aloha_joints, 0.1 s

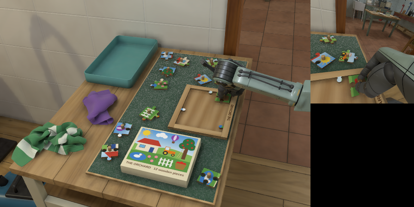R joints -27 -2 99 -42 -96 119, 511 42 865, 37 0 -93, 0 -100 0, 0, tips 19 41 149, 22 66 151, 8 52 86, -13 48 77. Torso joints 760. Camera -191 860 1674, 64 -44 -62, -60 -80 -6
[-0.468, -0.034, 1.725, -0.740, -1.668, 2.079, 0.00, 0.019, 0.041, 0.149, 0.022, 0.066, 0.151, 0.008, 0.052, 0.086, -0.013, 0.048, 0.077, 0.760]

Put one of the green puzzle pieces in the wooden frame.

[-0.468, -0.034, 1.727, -0.741, -1.670, 2.077, 0.00, 0.020, 0.053, 0.145, 0.024, 0.058, 0.147, 0.008, 0.052, 0.083, -0.013, 0.048, 0.073, 0.760]
